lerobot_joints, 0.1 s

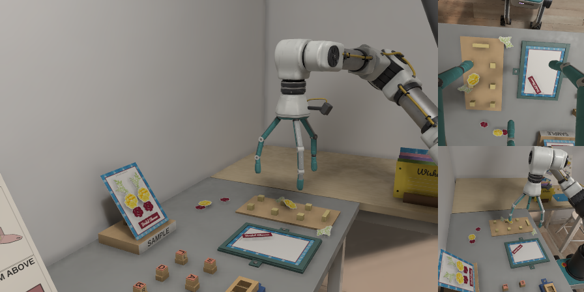R joints 155 33 -93 114 130 -95 13, 537 -52 155, 0 0 -100, 37 93 0, 159, tips 0 -86 200, 74 43 200, -74 43 200. Torso joints 92. Base. Camera 164 818 464, 55 -80 -24, -83 -56 -1
{"j1.pos": 155.0, "j2.pos": 32.8, "j3.pos": -92.6, "j4.pos": 113.7, "j5.pos": 130.1, "j6.pos": -94.6, "j7.pos": 13.4, "grip.pos": 91, "thumb_x.pos": 0.0, "thumb_y.pos": -85.7, "thumb_z.pos": 199.8, "index_x.pos": 74.3, "index_y.pos": 42.8, "index_z.pos": 199.9, "middle_x.pos": -74.3, "middle_y.pos": 42.8, "middle_z.pos": 199.9, "t1.pos": 92.1, "forward.pos": 0.0, "left.pos": 0.0, "turn_left.pos": 0.0}

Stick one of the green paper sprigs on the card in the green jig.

{"j1.pos": 151.8, "j2.pos": 33.0, "j3.pos": -88.8, "j4.pos": 119.3, "j5.pos": 128.8, "j6.pos": -96.7, "j7.pos": -1.6, "grip.pos": 81, "thumb_x.pos": 0.0, "thumb_y.pos": -75.1, "thumb_z.pos": 199.8, "index_x.pos": 65.5, "index_y.pos": 38.0, "index_z.pos": 199.9, "middle_x.pos": -65.5, "middle_y.pos": 38.0, "middle_z.pos": 199.9, "t1.pos": 92.0, "forward.pos": 0.0, "left.pos": 0.0, "turn_left.pos": 0.0}
